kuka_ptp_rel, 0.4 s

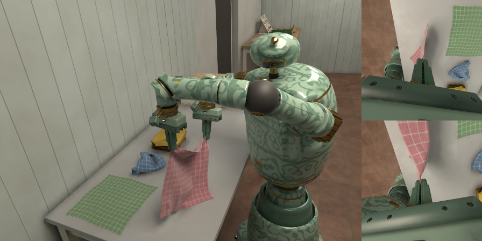R joints 103 28 -73 131 130 -117 98, 376 -51 1007, 17 17 -97, 69 -72 0, 2. L joints 136 14 -114 73 158 -107 117, 556 87 1086, 1 2 -100, 53 -85 -1, 2. Torso joints 248. Base. Camera 734 858 1558, -24 -87 -43, -95 31 -9

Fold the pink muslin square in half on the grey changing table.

R: PTP_REL {A1 6.24, A2 -1.69, A3 -1.03, A4 -4.55, A5 10.28, A6 -2.60, A7 3.00}
R: GRIP(0.0)
L: PTP_REL {A1 -0.90, A2 -0.02, A3 1.26, A4 -0.65, A5 -0.05, A6 -1.53, A7 13.56}
L: GRIP(4.6)
